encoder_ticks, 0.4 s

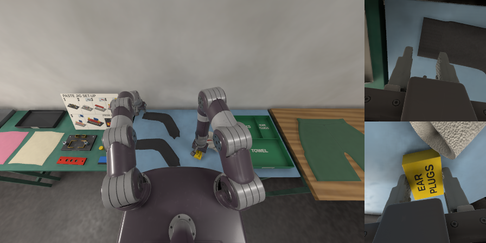R joints -16 54 19 114 11 0 29, 314 -118 32, -13 -4 -99, -42 -90 8, 49. L joints 14 75 7 46 0 37 -20, 648 330 87, 23 5 -97, -10 -99 -8, 38. Torso joints 778. Base. Head 0 56. Camera 15 1 863, 56 0 -83, 0 -100 0
1870,2662,2270,3344,2175,2048,2383,49,2202,2907,2128,2572,2051,2474,1821,38,778,0,0,2048,2048,2681

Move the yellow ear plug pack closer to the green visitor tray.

1870,2667,2255,3357,2174,2045,2385,47,2202,2907,2128,2572,2051,2475,1821,38,778,0,0,2048,2049,2682
